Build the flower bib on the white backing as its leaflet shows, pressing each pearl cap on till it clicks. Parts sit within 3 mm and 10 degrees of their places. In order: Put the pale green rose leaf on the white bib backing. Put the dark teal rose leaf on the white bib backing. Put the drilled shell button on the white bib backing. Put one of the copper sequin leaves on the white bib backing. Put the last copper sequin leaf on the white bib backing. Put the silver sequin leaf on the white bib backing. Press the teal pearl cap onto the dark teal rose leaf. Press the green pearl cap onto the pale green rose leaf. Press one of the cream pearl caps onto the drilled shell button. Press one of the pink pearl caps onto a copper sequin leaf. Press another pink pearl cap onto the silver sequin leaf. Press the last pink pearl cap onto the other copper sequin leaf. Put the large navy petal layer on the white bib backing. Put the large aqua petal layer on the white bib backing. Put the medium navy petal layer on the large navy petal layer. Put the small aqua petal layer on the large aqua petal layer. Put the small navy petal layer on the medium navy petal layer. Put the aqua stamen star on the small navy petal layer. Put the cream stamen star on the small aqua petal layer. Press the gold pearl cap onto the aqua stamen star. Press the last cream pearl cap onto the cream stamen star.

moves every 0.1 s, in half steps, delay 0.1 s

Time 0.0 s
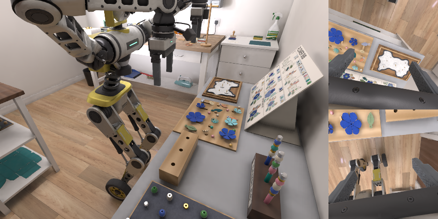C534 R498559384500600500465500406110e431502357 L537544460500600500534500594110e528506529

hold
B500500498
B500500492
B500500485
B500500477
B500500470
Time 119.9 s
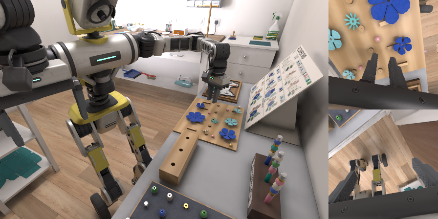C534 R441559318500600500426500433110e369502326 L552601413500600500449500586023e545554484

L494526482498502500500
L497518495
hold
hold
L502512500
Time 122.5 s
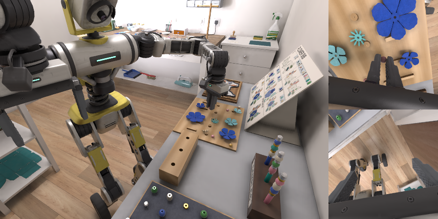C534 R441559318500600500426500433110e369502326 L550606407500600501451499587012e546557479

hold
L501496502
L507482512500502500500
L515470530498506500500
L530476556498510500500
L543490580500512500500
L549498590502514500500
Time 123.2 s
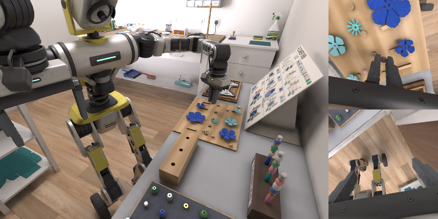C534 R441559318500600500426500433110e369502326 L554601414500600500455500589012e544554486

L548500592500516500500
L548500592500518500500
L548500592500518500500
L548500592500520500500
L548500592500520500500
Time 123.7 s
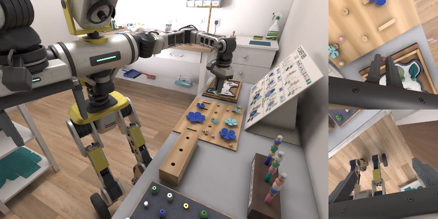C534 R441559318500600500426500433110e369502326 L567601439500600500469500595012e532546503

L548500592500520498500
L548502592500520498500
L548502592500518500500e479494518
L548500592500516500500e487500511
L547502587500516498500
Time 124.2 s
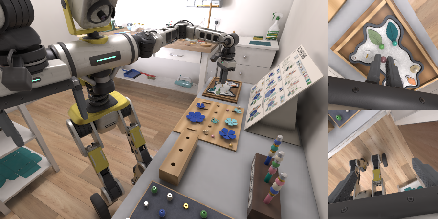C534 R441559318500600500426500433110e369502326 L581601465500600499487501599012e524541510

L542506582502514499500
L535514568502512500500
L527522550500508500500
L516528528500504498500
L506526510
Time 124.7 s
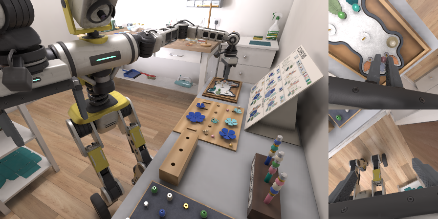C534 R441559318500600500426500433110e369502326 L591604485499600499498501600012e524541511

L500516500500502500500
hold
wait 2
L500500500
L500502500
L500504498
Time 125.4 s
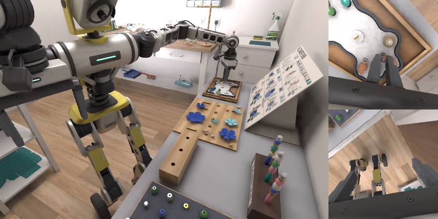C534 R441559318500600500426500433110e369502326 L592608486500600499500501600012e524542510

L500504498
L500506500
L500508500
L500510500
L500510500
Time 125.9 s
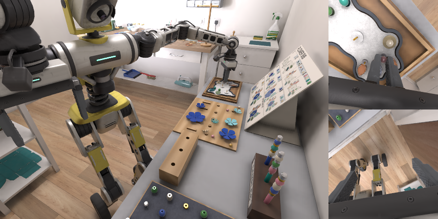C534 R441559318500600500426500433110e369502326 L592609486500600499499501600012e525542510

L500510500
L500510500
L500514500
L500518500
L502502500
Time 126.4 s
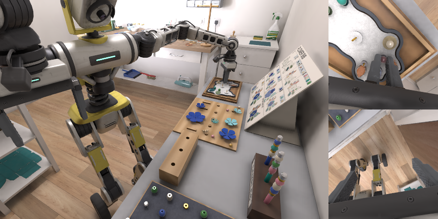C534 R440559318500600500426500433110e369502326 L592611486500600499499501600012e525542510

hold
L500502500
hold
hold
hold
L500502500500500500510
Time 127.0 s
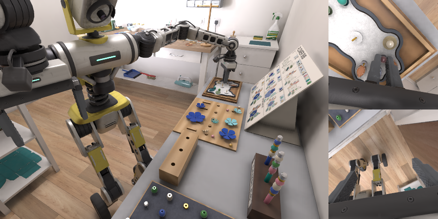C534 R441559318500600500426500433110e369502326 L592611486500600499499501600012e525542510

L500502500500500500505
L500494498
L499474498
L496458489500500500506
L489456458
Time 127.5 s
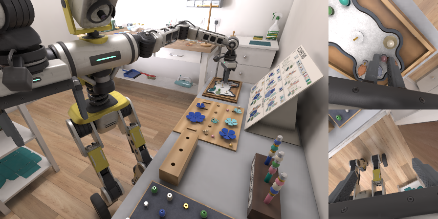C534 R441559318500600500426500433110e369502326 L592609486500600499499501600017e525542510

L481464426
L475480404
L475496397
L473502397
L473500397502500500500
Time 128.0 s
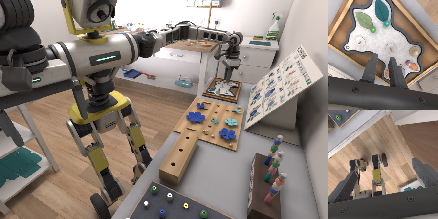C534 R441559318500600500426500433110e369502326 L587601466500600499499501600023e528543508

L473500397
L473500397
L473500397
L473500397
L474502399
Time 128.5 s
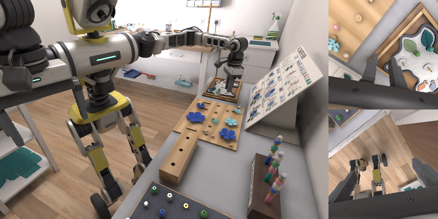C534 R441559318500600500426500433110e369502326 L580601440500600501499499600023e538549496

L477504406e533518438
L480508421
L484514439
L490522465
L497524485
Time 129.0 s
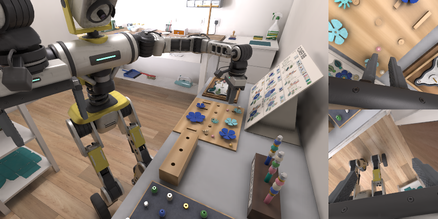C534 R441559318500600500426500433110e369501326 L573603414500600501499499600023e546555480

L501516496
hold
hold
L500502502
L500510502
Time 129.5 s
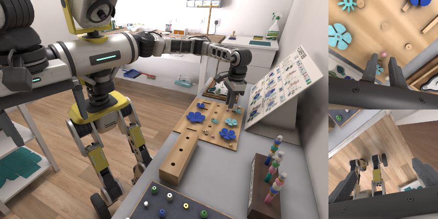C534 R441559318500600500426500433110e369501326 L573606412500600500499500600023e546556479

L500520502
L500524502
L500522502
L500516500
L500510500
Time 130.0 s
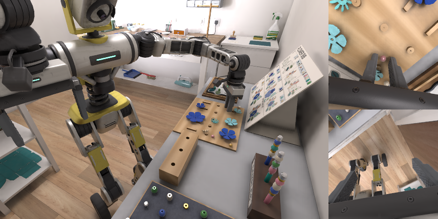C534 R441559318500600500426500433110e369501326 L573611412500600500499500600023e546557479

hold
L500502500
L500500500500500500477
hold
hold
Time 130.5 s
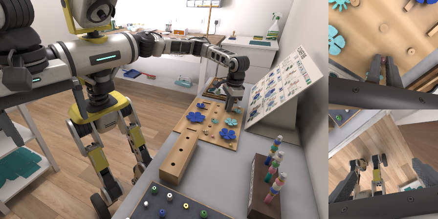C534 R441559318500600500426500433110e369501326 L573612412500600500499500600011e546558479

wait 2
L500496500
L500490500
L500480500
L500472500
L500472500
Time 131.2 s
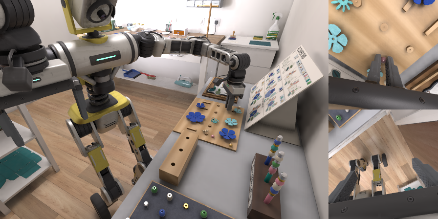C534 R441559318500600500426500433110e369501326 L573609412500600500499500600011e546557479

L500478500
L500488500
hold
hold
L506486518500486500500
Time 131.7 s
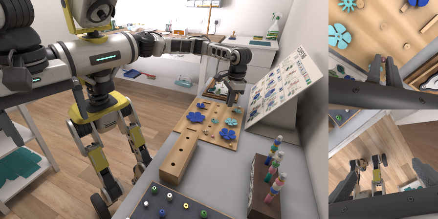C534 R441559318500600500426500433110e369501326 L573605412500600500499500600011e546556479

L511472540500470500500
L520476564500454500500
L526490580500440500500
L530498583500434500500
L527500578500434500500
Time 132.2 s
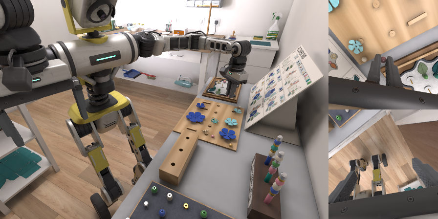C534 R441559318500600500426500433110e369501326 L578601428500600500460500592011e542552488

L524500573500434500500
L524500571500434500500
L524500571500434500500
L522502571500434500500
L523500569500434500500
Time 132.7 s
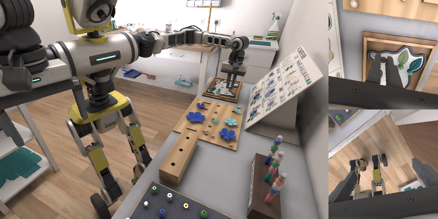C534 R441559318500600500426500433110e369501326 L584601448500600500413500550011e535547500

L523500569500434500500
L524500571500434500500
L526500574500434500500
L525502578500434500500e486496515
L525504578500438500500e489500512
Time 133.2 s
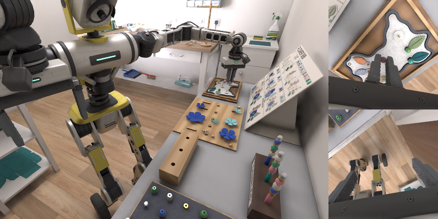C534 R441559318500600500426500433110e369501326 L591601468500600499401500488011e530543505

L524512571500448500500
L519522558502460500500
L511528533502474500500
L504528511500488498500
L501518502500496498500
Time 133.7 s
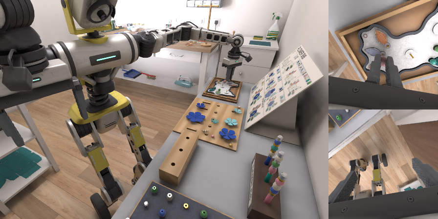C534 R441559318500600500426500433110e369502326 L596606483500600500413499451011e528543507

L500506500
hold
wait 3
L498502500
L498504500
L500504500
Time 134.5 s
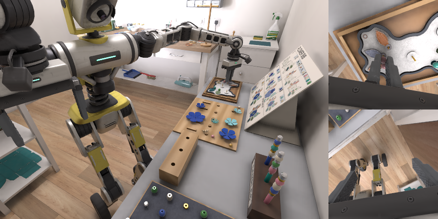C534 R441559318500600500426500433110e369502326 L596608483500600500413500450011e528543507

L500506500
L500510500
L500510500
L500510500
L500510500
